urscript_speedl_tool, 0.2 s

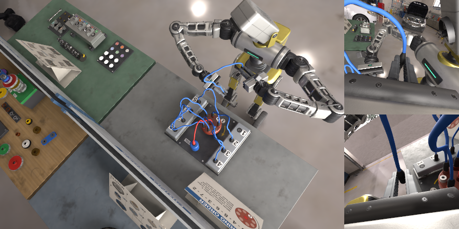R 102 1298 615, 71 28 -65, -70 20 -68, 16. L 189 1089 640, -48 19 85, 87 0 49, 10. Base. Camera 1539, -15 92 35, 99 16 0

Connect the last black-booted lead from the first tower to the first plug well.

speedl(in_tool([-0.006, 0.004, -0.003, -0.04, 0.01, 0.01]), a=5) # right
rq_move(254) # right
speedl(in_tool([-0.011, -0.003, -0.001, 0.00, 0.00, 0.00]), a=5) # left
rq_move(255) # left
set_base([0.000, 0.000, 0.00])
